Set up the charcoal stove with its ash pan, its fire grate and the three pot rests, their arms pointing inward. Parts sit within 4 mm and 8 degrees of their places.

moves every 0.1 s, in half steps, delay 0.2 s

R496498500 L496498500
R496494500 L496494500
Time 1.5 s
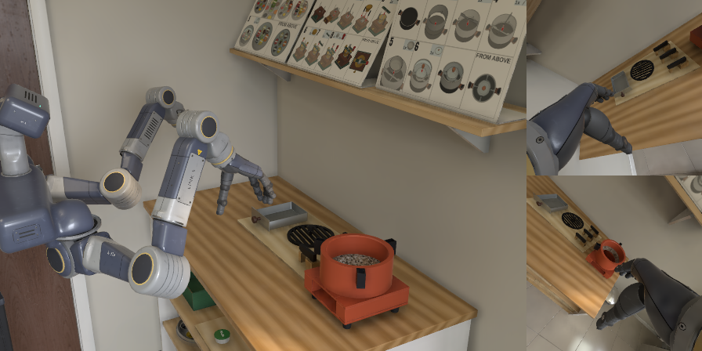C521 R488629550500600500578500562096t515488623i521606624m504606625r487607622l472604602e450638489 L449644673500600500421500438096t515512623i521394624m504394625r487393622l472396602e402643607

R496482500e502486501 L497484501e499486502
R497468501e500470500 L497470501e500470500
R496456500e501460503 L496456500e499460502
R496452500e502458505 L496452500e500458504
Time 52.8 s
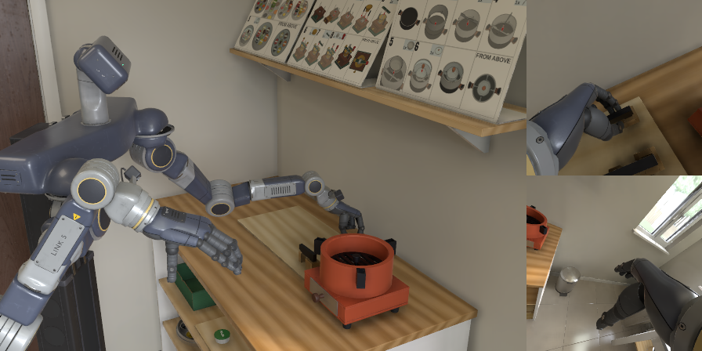C521 R476623467524597506597476503096t515488623i521606624m504606625r487607622l472604602e393642449 L571714668514596475412500452018t515472624i524440626m506438625r490460566l479460559e462673661

Lt500496500i500503500m500505500
Lt500496500i500499500m500505500
Lt500496500m500503500
Lt500498499i499504499m500502499
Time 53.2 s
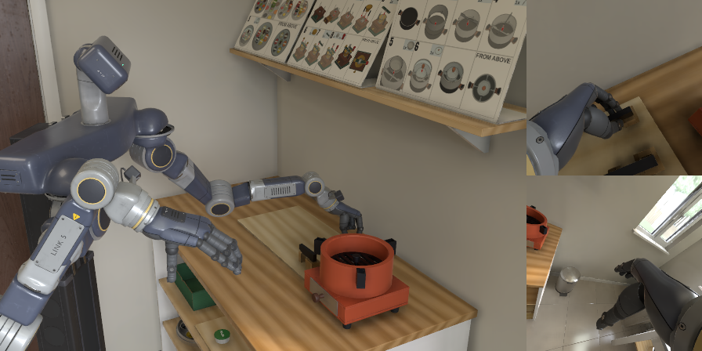C521 R476623467524597506597476503096t515488623i521606624m504606625r487607622l472604602e393642449 L571714668514596475412500452010t515468624i524443626m506443626r490460566l479460559e462673661

Lt500493498i499507499m500504498r500500498l500500499
Lt500490497i499509498m500506497r500500497l500500497
Li499507498
Lt501489497i498508498m499506497r500500497
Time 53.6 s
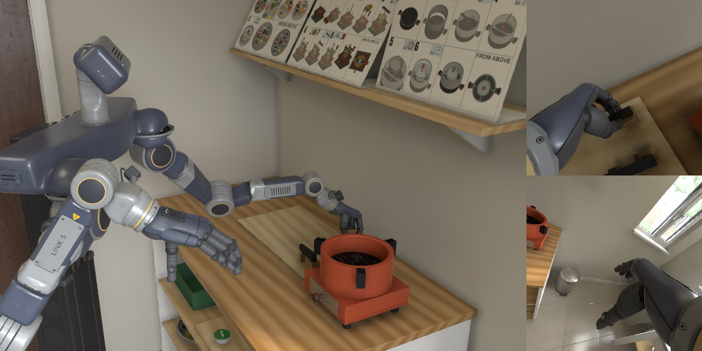C521 R476623467524597506597476503096t515488623i521606624m504606625r487607622l472604602e393642449 L571714668514596475412500452008t515467624i524444626m506444626r490460564l479460558e462673661

Lr500500497l501499498
Ll501499498
Lr500500497l500499498
hold
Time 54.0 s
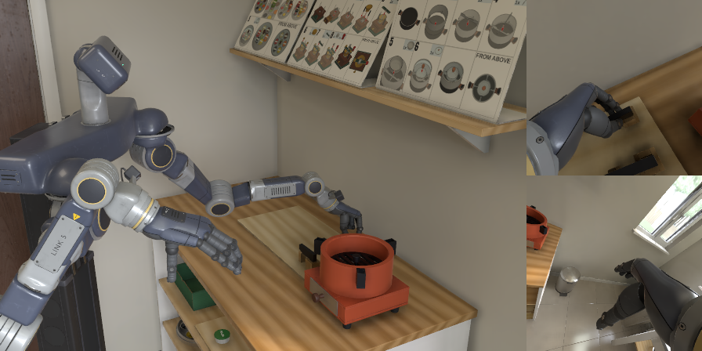C521 R476623467524597506597476503096t515488623i521606624m504606625r487607622l472604602e393642449 L571714668514596475412500452008t515467624i524444627m506444625r490460561l479459555e462673661

Lr500499497l500500498
hold
L496490499i499508497l500499498
L496480499r499499498l500499498
L498468502
L498456502
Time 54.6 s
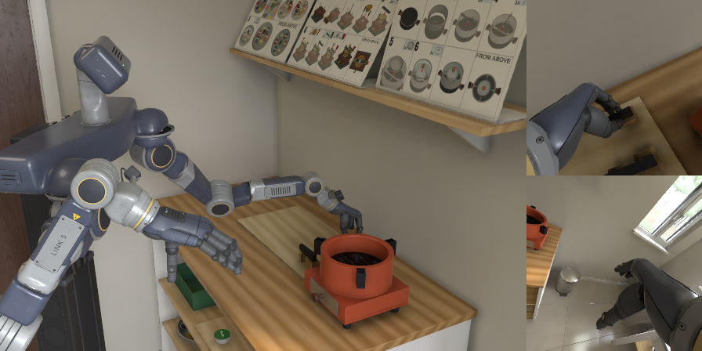C521 R476623467524597506597476503096t515488623i521606624m504606625r487607622l472604602e393642449 L571713668514596475412500452008t515467624i524444626m506444625r491459557l479459552e462673661

L498450500
L498446498
L498438491500502500500e509482514
L496432479500504500500e511480514
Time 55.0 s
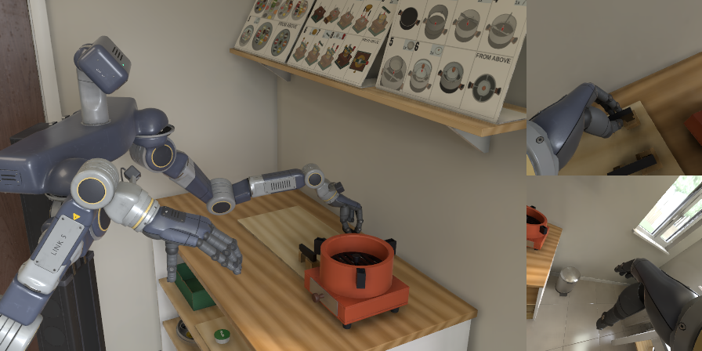C521 R476623467524597506597476503096t515488623i521606624m504606625r487607622l472604602e393642449 L571705668514596475412500452008t515467624i524445626m506444625r490458556l478458551e463671662

L494426460500506502500e515480507
L494420446500510500500e520478502
L492420435500512500500e523478498
L492424427500514500500e525478497
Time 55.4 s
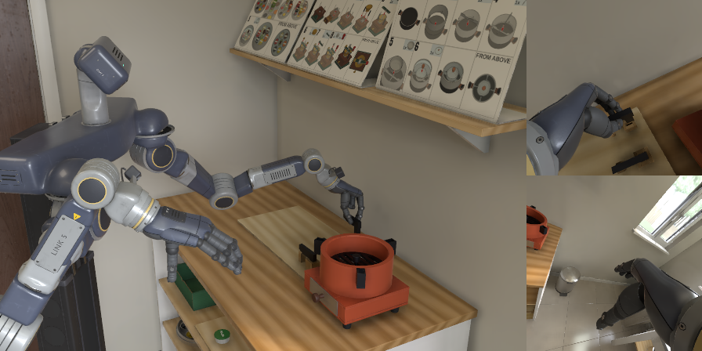C521 R476623467524597506597476503096t515488623i521606624m504606625r487607622l472604602e393641449 L570690662513596475411500455008t515467624i524445626m506444625r490458556l478458551e466667664

L491432421500514502500e528478493
L492438417500514502500e531476488
L490446415500514500500e530478483
L489452410500516500500e529480479
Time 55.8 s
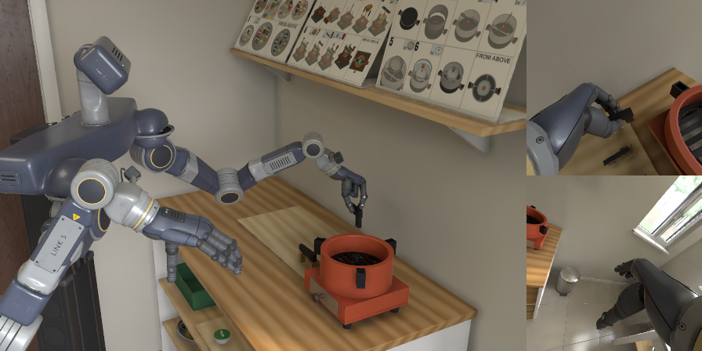C521 R476623467524597506597476503096t515488623i521606624m504606625r487607622l472604602e393642449 L569674645510596474407500464008t515467624i524445626m506444625r490458556l478458551e472663663

L490460404500518500500e531480476
L491466402502518500500e532480474
L491472402502516500500e530482469
L489476402500516500500e529484465
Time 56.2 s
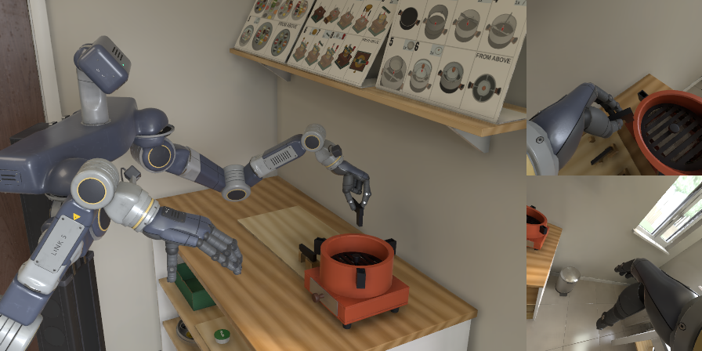C521 R476623467524597506597476503096t515488623i521606624m504606625r487607622l472604602e393642449 L567665625507596474403500476008t515467624i524445626m506444625r490458556l478458551e478659658

L489480400500518500500e528484463
L489486400500518500500e526486460
L489492402500518500500e525488458
L489500408500516500500e521490457
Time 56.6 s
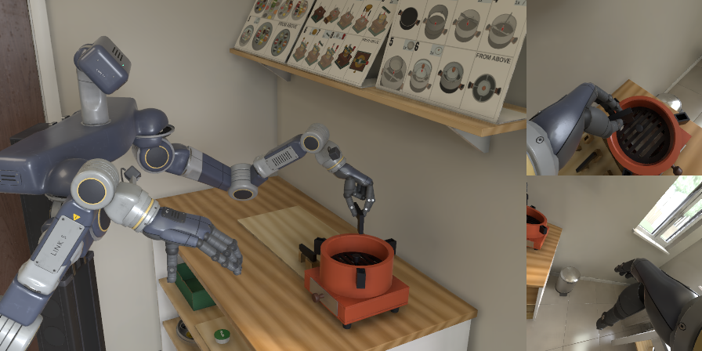C521 R476623467524597506597476503096t515488623i521606624m504606625r487607622l472604602e393642449 L565661602503597474401500489008t515467624i524445626m506444625r490458556l478458551e484655650

L491512421500514500500e514498462
L492524435500512500500m500505498r500499500e506506469
L493532454500508500500e500512478
L496532471498506500500
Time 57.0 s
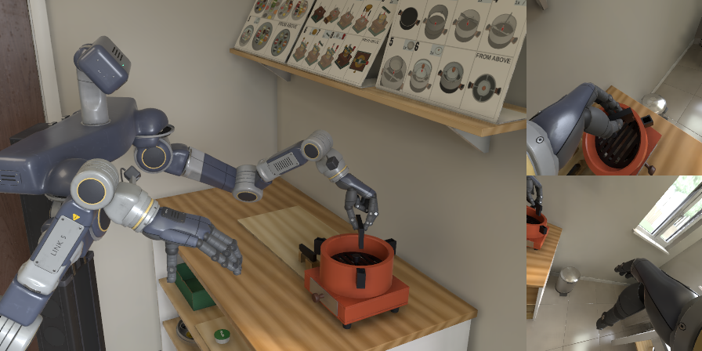C521 R476623466524597506597476503096t515488623i521606624m504606625r487607622l472604602e393642449 L563662583500597474400500501008t515467624i524445626m506444625r490458556l478458551e487655641

L496528487
L496520497
L496510501
L498500502500500498500
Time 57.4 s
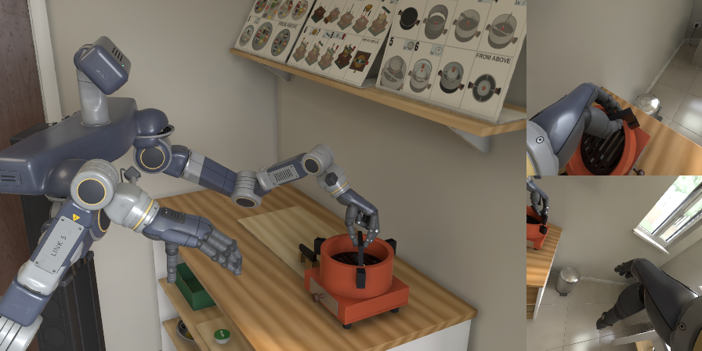C521 R476623467524597506597476503096t515488623i521606624m504606625r487607622l472604602e393642449 L562670576498597474400500505008t515467624i524445626m506444626r490458556l478458551e486658639

hold
hold
L497498504
Lt503488497i498508497
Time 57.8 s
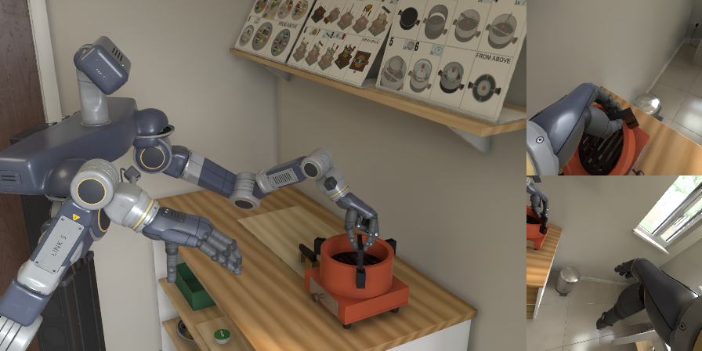C521 R476623467524597506597476503096t515488623i521606624m504606625r487607622l472604602e393642449 L562671576499597474400500505008t515467624i524445626m506444626r490458556l478458551e486658639

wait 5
L497496504
hold
hold
hold
L502502502501496504500
L504504503500494508500
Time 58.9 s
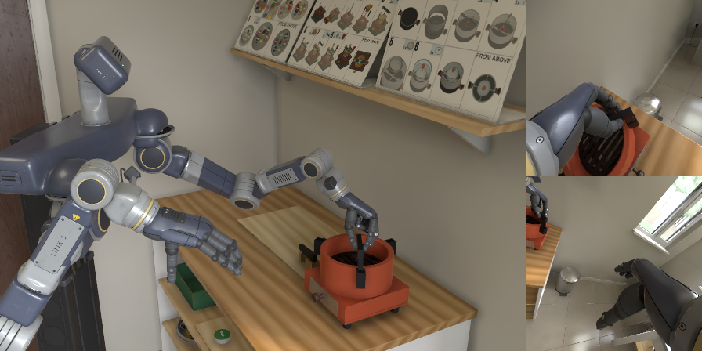C521 R476623467524597506597476503096t515488623i521606624m504606625r487607622l472604602e393642449 L562670577499597474400500505008t515467625i524445626m506444626r490458556l478458551e486659640

L504504503
L499506504500498502500
L497510504
L497512504
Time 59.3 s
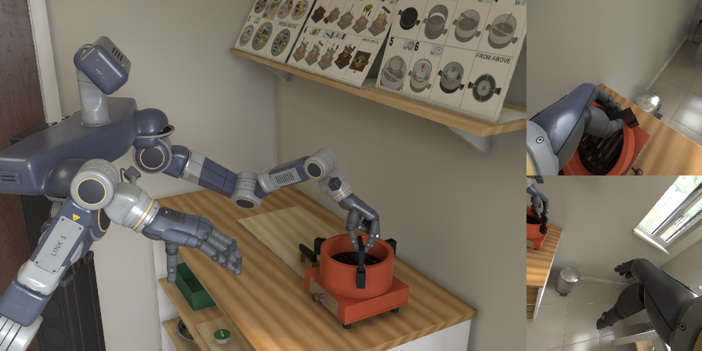C521 R476623466524597506597476503096t515488623i521606624m504606625r487607622l472604602e393642449 L563672577496597474400496502008t515467625i524445626m506444626r490458556l478458551e486658638

hold
L498500502
L498498502
hold
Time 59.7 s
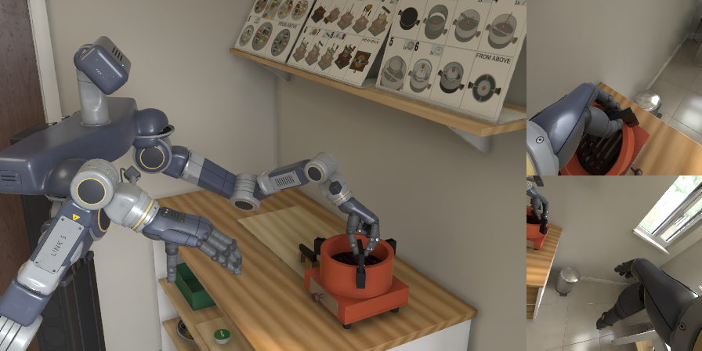C521 R476623467524597506597476503096t515488623i521606624m504606625r487607622l472604602e393642449 L563674577496597474400496502008t515467625i524445626m506444626r490458556l478458551e486659638

hold
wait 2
L498508502
L498518502
L498526502500502500500
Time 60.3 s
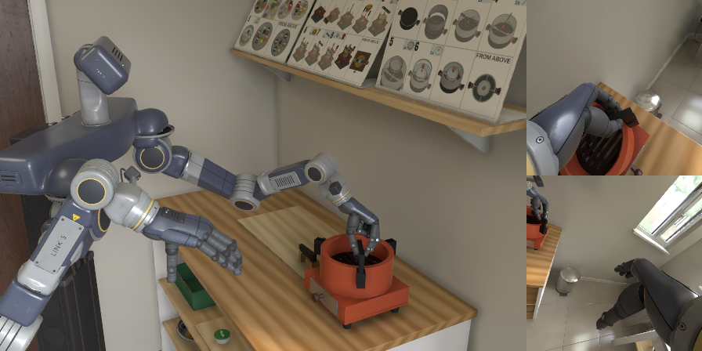C521 R476623467524597506597476503096t515488623i521606624m504606625r487607622l472604602e393642449 L563674577496597474400496501008t515467625i524445626m506444626r490458556l478458551e486659638

L498526502
L497520504
L497512504
hold
